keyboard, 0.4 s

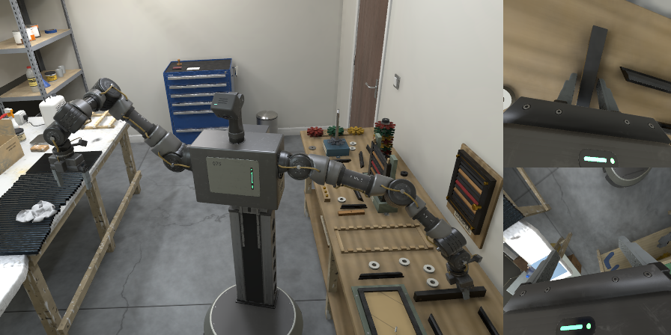R -691 721 1199, 0 100 0, 97 0 -24, 110. L 763 1195 1053, 34 94 1, 6 0 -100, 37. Base. Camera 2001, -2 49 87, 100 5 0

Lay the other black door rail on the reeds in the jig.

L> x37
